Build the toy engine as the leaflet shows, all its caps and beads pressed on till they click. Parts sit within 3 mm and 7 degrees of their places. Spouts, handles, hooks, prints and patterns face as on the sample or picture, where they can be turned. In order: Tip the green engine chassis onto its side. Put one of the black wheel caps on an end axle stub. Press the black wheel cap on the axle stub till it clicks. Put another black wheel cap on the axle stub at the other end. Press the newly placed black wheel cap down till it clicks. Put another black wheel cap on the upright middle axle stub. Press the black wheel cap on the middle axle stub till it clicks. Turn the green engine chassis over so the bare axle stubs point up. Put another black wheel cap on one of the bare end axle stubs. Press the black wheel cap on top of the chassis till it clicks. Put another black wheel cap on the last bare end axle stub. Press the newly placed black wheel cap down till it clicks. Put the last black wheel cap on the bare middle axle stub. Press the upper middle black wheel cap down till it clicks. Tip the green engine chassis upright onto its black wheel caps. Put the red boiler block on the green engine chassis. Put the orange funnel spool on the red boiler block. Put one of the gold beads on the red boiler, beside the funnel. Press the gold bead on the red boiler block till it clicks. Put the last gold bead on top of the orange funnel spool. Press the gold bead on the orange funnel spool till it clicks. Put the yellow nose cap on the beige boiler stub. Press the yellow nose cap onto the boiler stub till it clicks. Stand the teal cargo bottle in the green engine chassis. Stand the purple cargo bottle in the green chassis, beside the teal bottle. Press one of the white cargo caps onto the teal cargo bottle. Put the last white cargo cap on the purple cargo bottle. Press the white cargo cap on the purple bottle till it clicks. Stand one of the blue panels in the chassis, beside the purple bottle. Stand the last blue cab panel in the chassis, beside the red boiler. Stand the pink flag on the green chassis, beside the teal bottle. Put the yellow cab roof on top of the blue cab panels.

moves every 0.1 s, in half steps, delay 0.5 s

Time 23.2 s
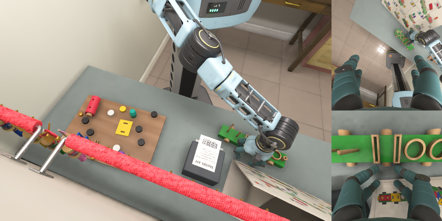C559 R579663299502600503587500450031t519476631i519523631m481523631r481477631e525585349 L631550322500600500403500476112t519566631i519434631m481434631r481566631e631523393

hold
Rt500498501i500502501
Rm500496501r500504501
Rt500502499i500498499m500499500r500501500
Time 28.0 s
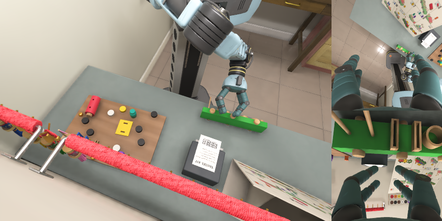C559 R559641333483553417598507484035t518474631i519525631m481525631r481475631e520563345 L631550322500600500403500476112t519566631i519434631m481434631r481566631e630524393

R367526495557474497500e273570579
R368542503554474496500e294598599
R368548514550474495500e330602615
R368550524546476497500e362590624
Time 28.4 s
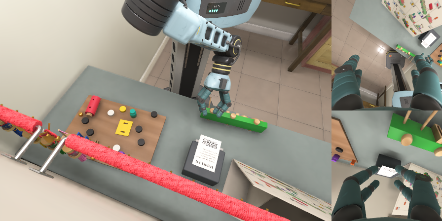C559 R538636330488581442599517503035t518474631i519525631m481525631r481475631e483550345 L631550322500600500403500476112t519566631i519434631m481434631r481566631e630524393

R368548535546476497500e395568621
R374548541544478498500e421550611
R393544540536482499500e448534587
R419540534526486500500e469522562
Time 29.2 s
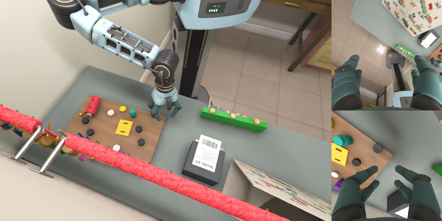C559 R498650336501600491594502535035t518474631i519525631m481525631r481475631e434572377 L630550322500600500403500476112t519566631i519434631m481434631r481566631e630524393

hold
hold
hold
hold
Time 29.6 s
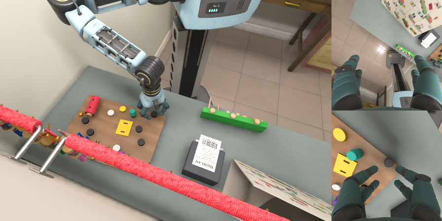C559 R492653339501600498593499538035t518474631i519525631m481525631r481475631e432574382 L630550321500600500403500476112t519566631i519434631m481434631r481566631e630524393

R504498500
hold
R504498500
hold
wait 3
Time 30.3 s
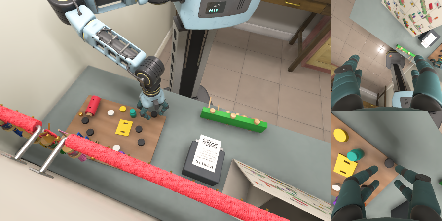C559 R492653339501600498593500538035t518474631i519525631m481525631r481475631e432574382 L631550322500600500403500476112t519566631i519434631m481434631r481566631e630524393

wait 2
R507516502
R513532499501498502500
R511546500
R509552501
R505548502e512510480
R501538504t500506500i500494500m500495500r500505500e508516488
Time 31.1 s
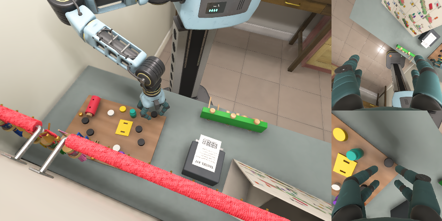C559 R492654339501600498593500538035t518474631i519525631m481525631r481475631e432574381 L631550322500600500403500476112t519566631i519434631m481434631r481566631e630524393

R501524504t500502500i500497500m500498500r500502500e505512491
R501514502t500505499i500492498m500493499r500507499
Rt500506500i500494500m500496500r500504500
Rt500505500m500496500r500504500
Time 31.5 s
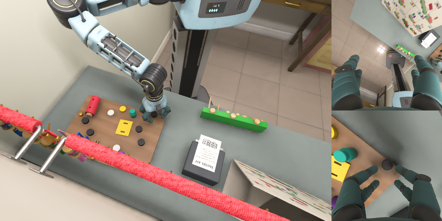C559 R494661338500600499592500539035t518474631i519525631m481525631r481475631e435574376 L631550321500600500403500476112t519566631i519434631m481434631r481566631e630524393

Ri500501500m500496501r500503501
Rt500506500m500496501r500504501
Rt500502499i500497499m500499500r500501500
Rt500505498i500490497m500495498r500505498
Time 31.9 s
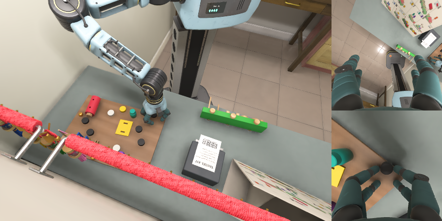C559 R494664339500600499592501539027t519478631i519521631m481520630r481480630e435575375 L631550322500600500403500476112t519566631i519434631m481434631r481566631e630524393

Rt500508497i500485496m500492496r500509496
Rt500506498i500489497m500495497r500506497
Rt500506498i500488497m500496498r500504498
Rt500507498i500487497m500497499r500502499
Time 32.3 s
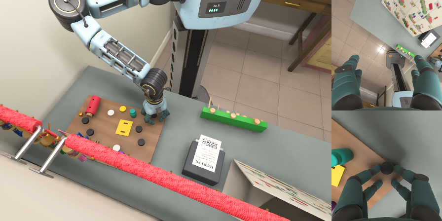C559 R493664338500600499592501539025t519480632i519522631m481516631r481483631e435575375 L631550322500600500403500476112t519566631i519434631m481434631r481566631e630524392

R501500502t500508498i500486496m500496499r500503499
R509480501m500497499
R523458499t500507498i500487496m500499500r500501500
R562438493500506500500t500505498i500491497m500503501r500497501
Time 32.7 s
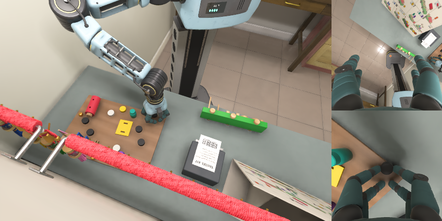C559 R494664339500600499592500539023t519481630i519520631m481510628r481490628e435575375 L631550322500600500403500476112t519566631i519434631m481434631r481566631e630524393

R601430488500510500500t500504499i500492498m500505502r500496502
R636426485500514500500i500493498m500505502r500495502
R652426483500514500500t500503499i500494498m500504501r500496501e598470388
R661428482500514500500t500505499i500493498r500498500e614466390
R662430481499514498500i500492498m500500499r500500499e626468401
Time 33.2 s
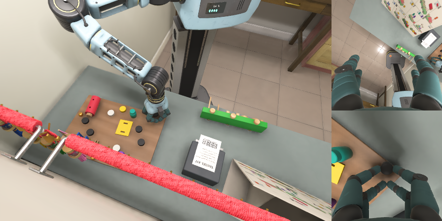C559 R497660338500600499592500538022t519481631i519519631m481508628r481492628e436575374 L630550321500600500403500476112t519566631i519434631m481434631r481566631e630524393

R668442483499516498500i500491497m500498499r500502499e637476411
R669452482499516498500t500506498e648480424
R674470483499516498500
R677484479499516498500m500499500
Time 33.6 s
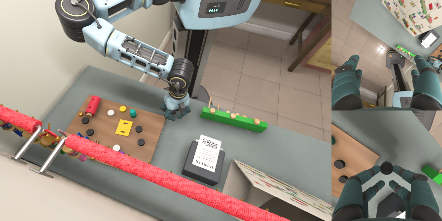C559 R519648335500600499595501531023t519480631i519520631m481513629r481487629e450571357 L631550321500600500403500476112t519566631i519434631m481434631r481566631e630523393

R677500479499516498500
R677510479499516498500
R673520481499516496500e673528502
R665524482499516496500e665530521
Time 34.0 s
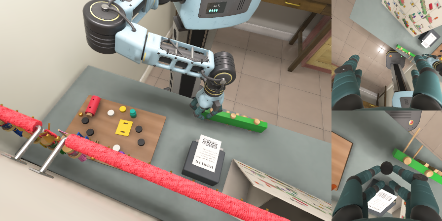C559 R545641331499600499597501523022t519481631i519519631m481511628r481488628e472567344 L631550322500600500403500476112t519566631i519434631m481434631r481566631e630524393

R636526485497514497500
R603524489
R562518493
hold
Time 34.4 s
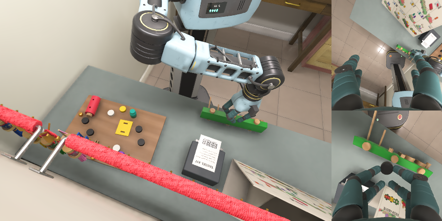C559 R573641327499600500599501514022t519481631i519520631m481511628r481489628e500570340 L631550321500600500403500476112t519566631i519434631m481434631r481566631e630524393

hold
Rt500503499i500493498m500503501r500498501
Ri500494498r500497501
Rm500503501
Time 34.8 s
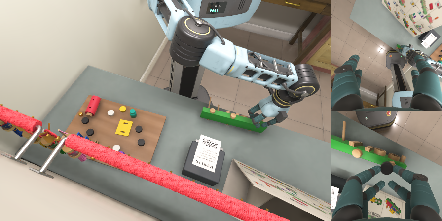C559 R592645326499600499600501508022t519481631i519520631m481511628r481489628e520574345 L631550322500600500403500476112t519566631i519434631m481434631r481566631e630524393

hold
hold
R496500500
hold
R496500500
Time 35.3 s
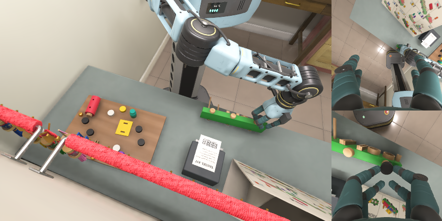C559 R593646325500600498600500508023t519480631i519520631m481513629r481486629e521575345 L631550322500600500403500476112t519566631i519434631m481434631r481566631e630524393

hold
hold
hold
hold
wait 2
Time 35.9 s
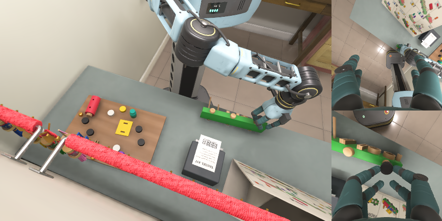C559 R593646325500600498600500508023t519480631i519520631m481514629r481486629e520575345 L631550322500600500403500476112t519566631i519434631m481434631r481566631e630524393

hold
hold
R497498503
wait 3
R496508501502500499500t500506499i500489497m500496499r500504499
R496518501t500510497i500483494m500490496r500510496
R496522501t500512496i500482493m500489495r500511495
R497522503i500482493m500491496r500509496
R497518503i500483494m500496499r500504499
R497516503t500511497m500498500r500503500
R497516503t500510497i500484494r500502500
R499516503
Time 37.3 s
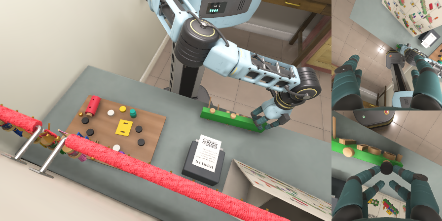C559 R593647325500600499600500508022t519481631i519519631m481509628r481491627e520576345 L631550322500600500403500476112t519566631i519434631m481434631r481566631e630524393

R498516501m500498499r500501499
R498516501t500511496i500483493m500496498r500504498
R498516501t500513496i500480493m500494497r500506497
R498516501t500514495i500478491m500491496r500509496
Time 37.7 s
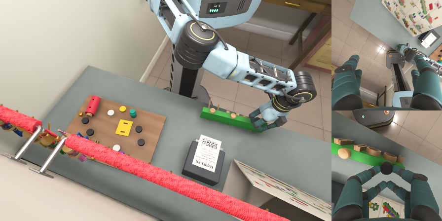C559 R593651325500600499600500508022t519481631i519519631m481507627r481493627e520578345 L631550322500600500403500476112t519566631i519434631m481434631r481566631e630524393

Rt500517494i500474489m500488494r500512494
Rt500519493i500471487m500485492r500514492
Rt500520492i500470486m500484491r500515491
Rm500485491
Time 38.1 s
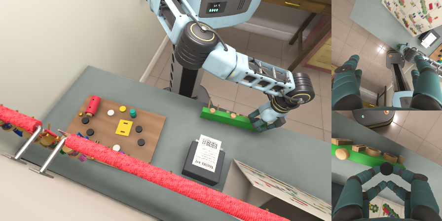C559 R593652325500600499600500508021t519481630i519519630m481507627r481493627e521579345 L631550322500600500403500476112t519566631i519434631m481434631r481566631e630524393

Rt500519492
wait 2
R498520501
R498522501
R496524501
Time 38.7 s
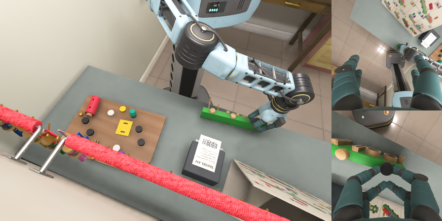C559 R593652325500600500600500508020t519482630i519518630m481505627r481495627e521579345 L631550322500600500403500476112t519566631i519434631m481434631r481566631e630524393

Rt500520492i500469485m500484490r500516490
hold
Rt500521492i500468484m500483490r500517490
Rt500521491m500483489
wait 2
R498528501
R498532501t500522491i500467483m500482489r500518489
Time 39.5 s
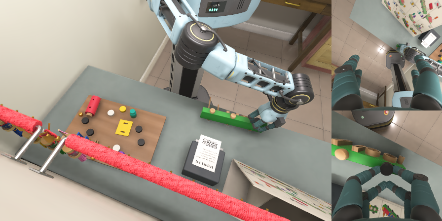C559 R593652325501600500600499508020t519482629i519518630m481505626r481495626e521579345 L631550322500600500403500476112t519566631i519434631m481434631r481566631e630524392

hold
Ri500466482m500481488r500519488
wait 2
R496534501
R496536501
hold
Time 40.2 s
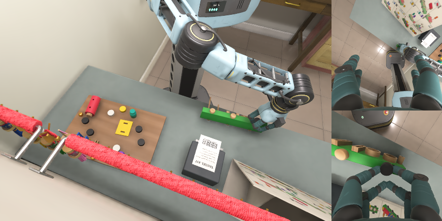C559 R593652325501600500600499508020t519482629i519518630m481505626r481495626e521579346 L631550322500600500403500476112t519566631i519434631m481434631r481566631e630524392

hold
R498524501t500523490m500480487r500520487
R498514501i500465481
R498504501
R496494501t500518494i500472488m500485491r500515491e497488497
R496492501t500506498i500490497m500495497r500505497e501488497
R497490503t500499500i500501500m500501500r500499500
R497490503t500497499i500503499m500503500r500497500
R497490503t500497499i500503499m500503500r500497500
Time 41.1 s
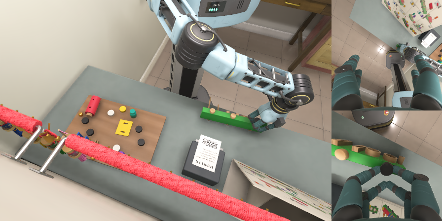C559 R593652325500600501600500508020t519482629i519518630m481505626r481495626e521579346 L631550322500600500403500476112t519566631i519434631m481434631r481566631e630524392

R499486503t500498500
R498480501i500501500
R498474501t500500501i500500501m500510502r500491502
R496474501t500499501i500501501m500512503r500488503
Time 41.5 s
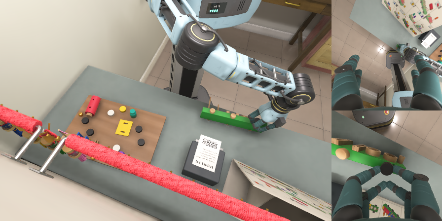C559 R593651325500600499600500508024t519480630i519520630m481507627r481493627e521577345 L631550321500600500403500476112t519566631i519434631m481434631r481566631e630524393

R496480501i500501501m500512503r500488503
Rt500498501i500501501m500508503r500491503
Rm500505502
Rm500503501r500497501
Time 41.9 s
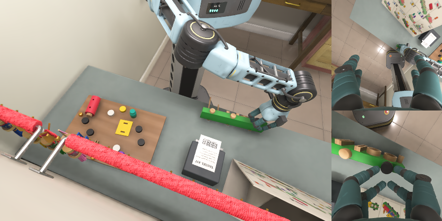C559 R593649325500600499600500508028t519478629i519522629m481509627r481491627e520576345 L631550322500600500403500476112t519566631i519434631m481434631r481566631e630524393

hold
Rr500499500
Rm500501500
hold
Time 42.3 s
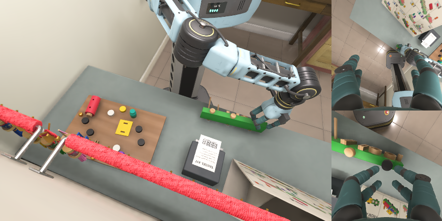C559 R592646325500600499600500508031t519477631i519524631m481521630r481479630e520575345 L631550322500600500403500476112t519566631i519434631m481434631r481566631e630524393

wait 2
Rt500511500i500488500m500488500r500511500
R499502503
R499504503t500512500i500488500m500488500r500512500
R498504501t500503499i500494498m500495498r500506498
R498504501t500510496i500484493m500484493r500516493
R498504501t500503499i500496499m500496499r500503499
Rt500508497i500489496m500489496r500511496
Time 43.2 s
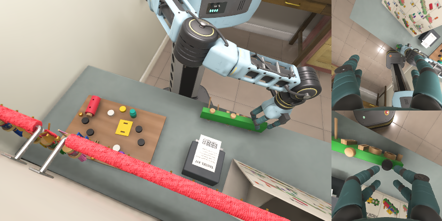C559 R592646325500600499600500508017t519484631i519517631m481517631r481483631e520575345 L631550322500600500403500476112t519566631i519434631m481434631r481566631e630524393

R498504501t500506498i500491496m500491496r500509496
R498508501t500499501i500501501m500501501r500499501
R499514503t500499501i500501501m500500501r500499501
R499518503t500498501i500503501m500502501r500497501
